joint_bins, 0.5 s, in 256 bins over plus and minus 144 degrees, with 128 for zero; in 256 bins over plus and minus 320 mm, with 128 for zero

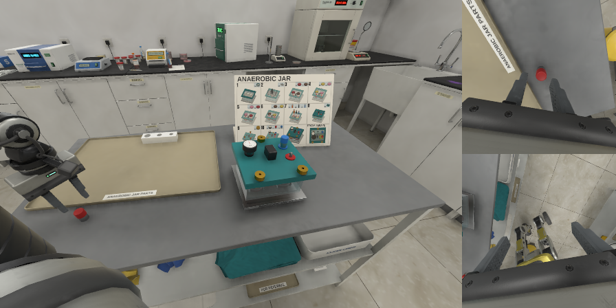R joints 140 57 -101 109 -53 110 -107, 330 -250 360, 0 0 -100, -29 -96 0, 110. L joints 89 130 -97 119 -93 83 -99, 151 537 81, 0 0 -100, -100 -3 0, 40. Torso joints 419. Base. Camera 114 43 455, 68 39 -62, 50 -86 0

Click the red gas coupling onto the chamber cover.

128 128 128 128 128 128 128 255 128 128 125 127 127 126 127 92 128 128 128 128
